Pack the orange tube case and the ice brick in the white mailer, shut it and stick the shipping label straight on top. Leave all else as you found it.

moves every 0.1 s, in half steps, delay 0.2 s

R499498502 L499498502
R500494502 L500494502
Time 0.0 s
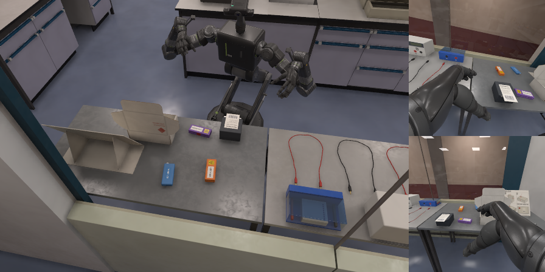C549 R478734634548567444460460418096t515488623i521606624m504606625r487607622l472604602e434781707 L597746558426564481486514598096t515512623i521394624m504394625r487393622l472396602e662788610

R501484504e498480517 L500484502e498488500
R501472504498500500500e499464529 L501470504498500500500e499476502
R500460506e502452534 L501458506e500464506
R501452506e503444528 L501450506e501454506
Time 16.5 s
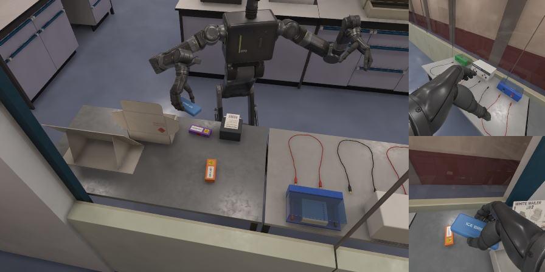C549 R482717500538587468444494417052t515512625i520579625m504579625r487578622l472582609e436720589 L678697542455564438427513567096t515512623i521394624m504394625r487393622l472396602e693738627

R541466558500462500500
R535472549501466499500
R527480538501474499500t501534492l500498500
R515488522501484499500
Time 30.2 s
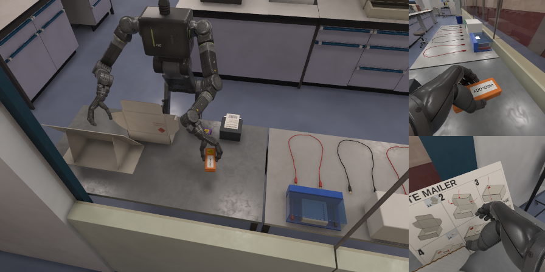C549 R364760514537571440415500448070t515504624i521589625m504589625r488589621l473591608e338758623 L506775461499581441401506509046t516483624i520421625m504422625r487424621l473415610e510743565

Lt500467491
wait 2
L502472502500504500500
L502444502500508500500
L502410502500510500500
L502394502500512500500e528468489
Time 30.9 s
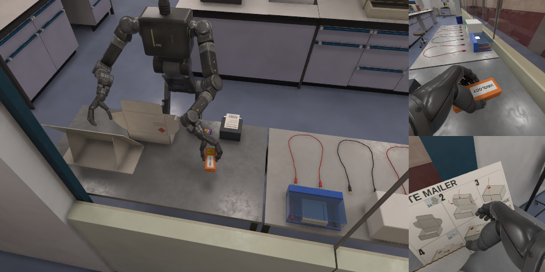C549 R364760514537571440415500448070t515504624i521589625m504589625r488589621l473591608e338758623 L506772460498581441401506511046t515483624i520422625m504422625r487424621l473415610e511743565

L502380502500514500500
L500380504500516500500
L494380506500518502500
L490382512500520500500
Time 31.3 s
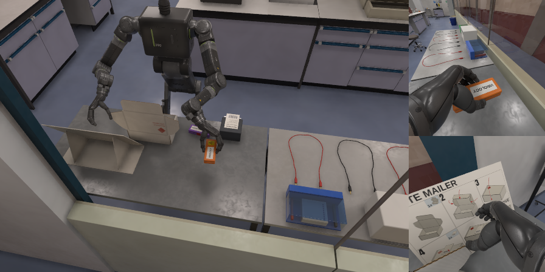C549 R364760514537571440415500448070t515504624i521589625m504589625r488589621l473591608e338758623 L506752461493581442402506519046t515483624i520422625m504422625r487424621l473414610e516737563

L476390524500526500500
L461398537500530500500e520474496
L445416551500536500500e522486502
L431438563500538500500e516498504
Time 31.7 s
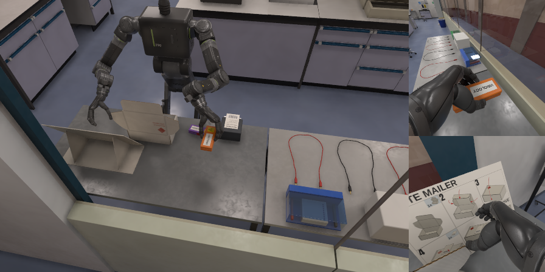C549 R364760514537571440415500448070t515504624i521589625m504589625r488589621l473591608e338758623 L503730463484581444406505534046t515483624i520422625m504422625r487424621l473414610e520730561

L421462572500540500500e510514510
L415480574500538500500e504520510
L414492576500538500500t500467491i501519497
L412496576500538502500
